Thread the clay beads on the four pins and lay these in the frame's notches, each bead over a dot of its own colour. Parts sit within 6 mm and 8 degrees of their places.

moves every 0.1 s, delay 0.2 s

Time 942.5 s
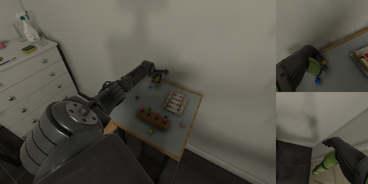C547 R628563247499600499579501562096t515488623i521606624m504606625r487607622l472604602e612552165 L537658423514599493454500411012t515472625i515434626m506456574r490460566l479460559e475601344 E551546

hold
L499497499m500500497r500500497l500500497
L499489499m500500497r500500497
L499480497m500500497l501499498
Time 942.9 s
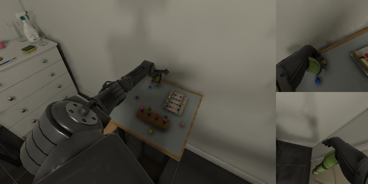C547 R628563247499600499579501562096t515488623i521606624m504606625r487607622l472604602e612552165 L537658423514599493454500411005t515468624i516439625m506456572r490460563l479460558e475601343 E551546

L495473491t500495499m500500497r500499498l501499498
L491470482500501500500i501505499m500500497r500499498l500499498
L486468473500503500500t501494499i501506499m500500497l500500498
L483469466500504500500t501493498i501507498m500500497r500499498l500500498
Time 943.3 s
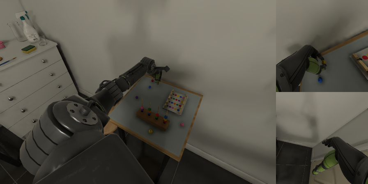C547 R628563247499600499579501562096t515488623i521606624m504606625r487607622l472604602e612552165 L536651421514599493454500411005t515467624i516439625m506456569r490460561l479460555e470601344 E551546

L481472462500504500500t501492498i501508498m500500497r500499498l500499498
L480475461499504500500t501490497i501509497r500499498l500499498e457490494
L479476460499504500500t501489497i501510497m500499498r500499498e457485494
L479477459499504500500
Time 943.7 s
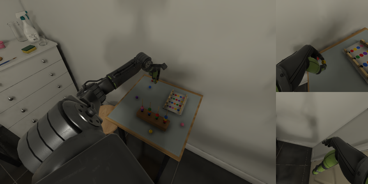C547 R628563247499600499579501562096t515488623i521606624m504606625r487607622l472604602e612552165 L530638408513599494450501413005t515467624i516439625m506456565r490458558l478459553e452600341 E551546

L479479458499504500500
L479481458499504500500t501490497
L478482458499504500500
L478483458499504500500e472496480
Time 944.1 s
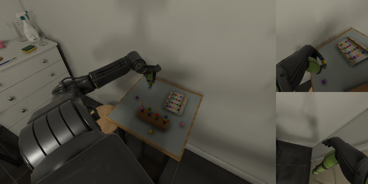C547 R628563247499600499579501562096t515488623i521606624m504606625r487607622l472604602e612552165 L519628389513599493445501416005t515466624i516439625m506455563r490457557l478458551e430591337 E551546

L479485458499504500500
L480487460499503500500
L483493469499502500500t501491498i501509497r500499499l500500499
L488498479
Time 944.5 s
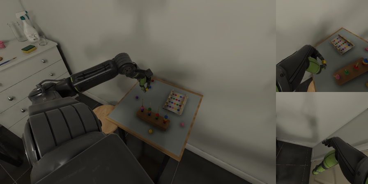C547 R628563247499600499579501562096t515488623i521606624m504606625r487607622l472604602e613552166 L510621371513599492441501420005t515467624i516439625m506455563r490457556l478458551e419592327 E551546

L493500489
Lt501491497i501508497
Lt501492498i501507498
Lt501493498
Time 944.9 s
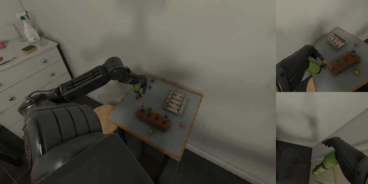C547 R628563247499600499579501562096t515488623i521606624m504606625r487607622l472604602e613552166 L506620364513599491440500420005t515467624i516440625m506455563r490457556l478458551e416595322 E551546

L500499499t501491497i501510497
L502501497i502510497
L504502495t501490497i502511497
L504502496
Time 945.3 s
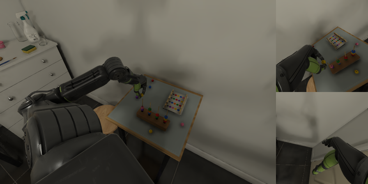C547 R628563247499600499579501562096t515488623i521606624m504606625r487607622l472604602e613552166 L506620363512599491440500420005t516466624i515439625m506455563r490457556l478458550e416595322 E551546

L501503498
L500503499
L499504499
L499505499t501491498i501509497
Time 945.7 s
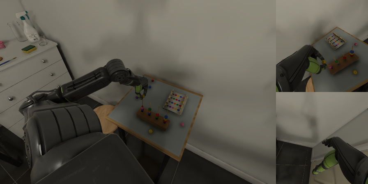C547 R628563247499600499579501562096t515488623i521606624m504606625r487607622l472604602e613552166 L507622362512599491440500420005t516466624i516439625m506455563r490457556l478458550e417595322 E551546

L499508499t501492498
L500512499i501508497
L500517499t501493498i501507498l501500501
L500522500r500501501
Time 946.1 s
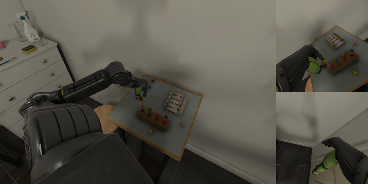C547 R628563247499600499579501562096t515488623i521606624m504606625r487607622l472604602e613552166 L507625362512599491440500420005t516467624i516440625m506455563r490457556l478458550e417597320 E551546

L500524500t501491497i501509497
L500521499
L499516499r499499499
L499508499t501490497i502510497
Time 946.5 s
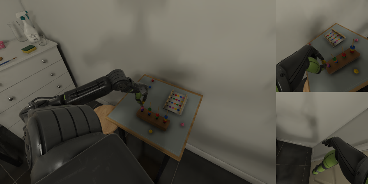C547 R628563247499600499579501562096t515488623i521606624m504606625r487607622l472604602e613552166 L507635362512599491440500420005t516467624i515439625m506455563r490458557l478458551e417600317 E551546

Lt501489497i502511497
hold
hold
Lt501492498i501509497
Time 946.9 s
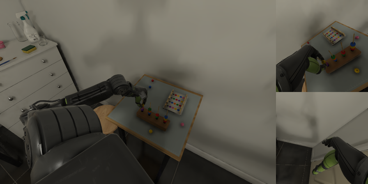C547 R628563247499600499579501562096t515488623i521606624m504606625r487607622l472604602e613552166 L507639362512599491440500420005t516467624i516440625m506455563r490457556l478458551e417601316 E551546

L500497499t500497499i500503499
L500489499t500501500i500499500
L500480500t500503500i500497500
L500472500t500505500i500495500
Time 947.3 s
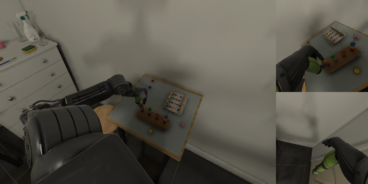C547 R628563247499600499579501562096t515488623i521606624m504606625r487607622l472604602e613552166 L507638362512599491440500420006t516467624i516439625m506455563r489457556l478458551e417600317 E551546

L499469501t500514500i500486500m500502503r500502503l500501502
L497480509t500511500i500489500m500501503r500501503l501502506
L495495519500501500500i499493500m500502508r500502506
L493511529500502500500m500501507r500501503l500501502e500493507
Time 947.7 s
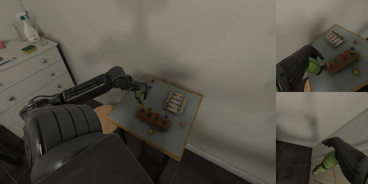C547 R628563247499600499579501562096t515488623i521606624m504606625r487607622l472604602e613552166 L507626363513599491440500420020t516477624i516429626m506456565r490458558l478459552e417597321 E551546

L491523534500503500500m500500506r500500502l500500502
L490531536500503500500t499501500m500499503r500500502
L490533536500503500500m500499502
L491534534501504500500r500500502l501500502
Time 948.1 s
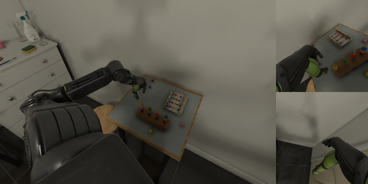C547 R628563247499600499579501562096t515488623i521606624m504606625r487607622l472604602e613552166 L504633376512599490437500422025t516481624i515425626m506457572r490459562l478461557e418595324 E551546

L492534530501503500500r500500502
L493529522501502500500
L495522514
L498511506r500501501
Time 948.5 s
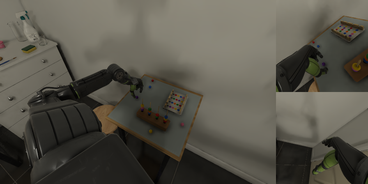C547 R628563247499600499579501562096t515488623i521606624m504606625r487607622l472604602e613552166 L501647389511599489433499425026t515481624i515425626m506456574r490459564l479461559e422595327 E551546

hold
L500499498
hold
hold
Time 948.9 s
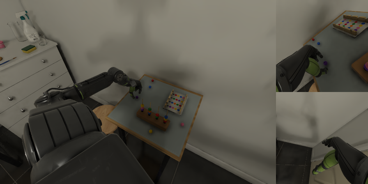C547 R628563247499600499579501562096t515488623i521606624m504606625r487607622l472604602e613552166 L500653393511599489433500426026t515481624i515425626m506456574r490460566l479461559e424597328 E551546

hold
L501504500t500488500i500513500
L501509501
L500510501t500489500
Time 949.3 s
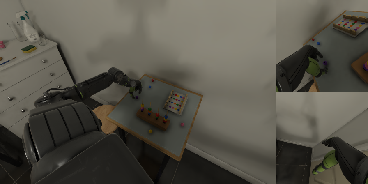C547 R628563247499600499579501562096t515488623i521606624m504606625r487607622l472604602e613552166 L500654393511599490433500426022t515479624i515428626m506456574r490460566l479461559e425598328 E551546

L500508500t500497500i501505500
L500504499t500497500
Lt500500499i500503499
Lt501495499i501508498m500500499r500500499l500500499
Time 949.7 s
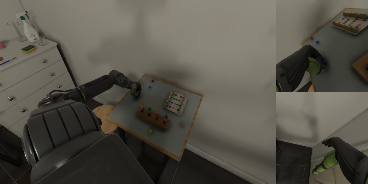C547 R628563247499600499579501562096t515488623i521606624m504606625r487607622l472604602e613552166 L500658394511599490433500426007t515470624i516438626m506456574r490460566l479461559e426600327 E551546

Lt501491497i502511496m500500497r500500497l500500497
Lt501489497i502511496
Lt501488497m500500497r500500497
Li501509497m500500497r500500497l501499498
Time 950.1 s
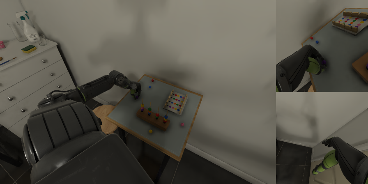C547 R628563247499600499579501562096t515488623i521606624m504606625r487607622l472604602e613552166 L500658394511599490433500426005t515469624i516442625m506456572r490460563l478461557e426600328 E551546

Lt501489497m500500497l501499498
L500498499m500500497r500500497l501499498
L500490499m500500497l500500498
L500480499m500500497r500499497l500500498
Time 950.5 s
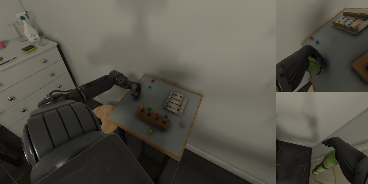C547 R628563247499600499579501562096t515488623i521606624m504606625r487607622l472604602e613552166 L500658394511599490433500426005t515469624i516441625m507456568r490460561l479460555e426600328 E551546

L502469494500502500500
L506462489500504500500m500500497r500499498l500499498
L511460482500506500500
L515460476500507500500
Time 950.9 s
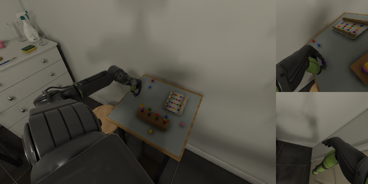C547 R628563247499600499579501562096t515488623i521606624m504606625r487607622l472604602e613552166 L501646392511599489431500428005t515468624i516441625m507456565r490459557l478459552e423595329 E551546

L517464471499508500500m500499499r500499499l500499499
L519467468499509500500
L520470466500509499500
L521473464500509499500
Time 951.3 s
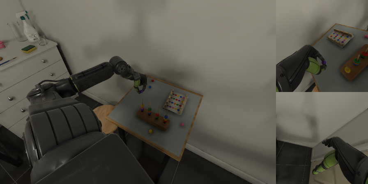C547 R628563247499600499579501562096t515488623i521606624m504606625r487607622l472604602e613552166 L509631380509599488423500437006t515468624i516441625m507455563r490458556l478458551e421589331 E551546

L522477463499509500500
L523480463499508500500
L522484462500508500500
L521490464500507500500
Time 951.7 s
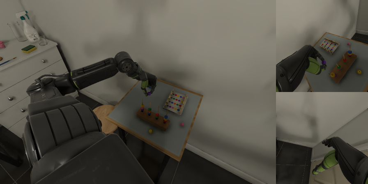C547 R628563247499600499579501562096t515488623i521606624m504606625r487607622l472604602e613552166 L518621364508599487415500447006t515468624i516441625m507455563r490458556l478458551e422585334 E551546

L515499473
L509505483499502499500
L504505491
hold
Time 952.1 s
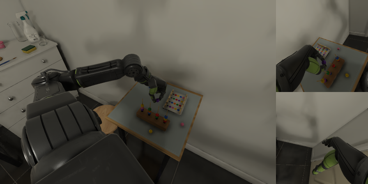C547 R628563247499600499579501562096t515488623i521606624m504606625r487607622l472604602e612552166 L525619353507599487412500453006t515468624i516441625m507455563r490458556l478458551e425583338 E551546

hold
hold
L501501497
L503503495
L502503496
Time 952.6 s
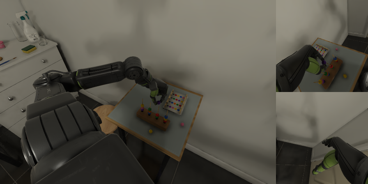C547 R628563247499600499579501562096t515488623i521606624m504606625r487607622l472604602e613552166 L525620352507599486411500453006t515468624i516441625m507455563r490458556l478458551e425584337 E551546

L500503498
L499503499
L499504499
L500505499
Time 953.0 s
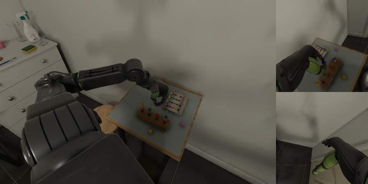C547 R628563247499600499579501562096t515488623i521606624m504606625r487607622l472604602e612552166 L526622351507599486411500454006t515468624i516441625m507455563r490458556l478458551e426586337 E551546

L500507499
L499512500
L499518499
L500522499501500500500t502489497r499499500
